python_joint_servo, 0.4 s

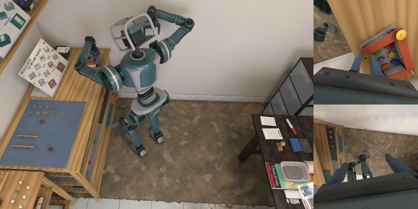R joints 147 80 -125 121 -71 103 -117, 331 -357 287, 1 1 -100, -39 -92 -1, 110. L joints 74 15 -73 63 -109 94 150, 570 94 96, 0 0 -100, 96 27 0, 25. Torso joints 390. Base. Camera -884 593 1402, 45 -37 -81, -64 -77 0
right.servo_j([2.566, 1.402, -2.178, 2.118, -1.245, 1.804, -2.034])
right.gripper.move(0.110)
left.servo_j([1.296, 0.266, -1.268, 1.099, -1.909, 1.646, 2.624])
left.gripper.move(0.025)
torso.move(0.390)
base.move(0.000, 0.000, 0.000)

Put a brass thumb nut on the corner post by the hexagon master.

left.servo_j([1.282, 0.262, -1.275, 1.089, -1.917, 1.628, 2.619])
left.gripper.move(0.000)
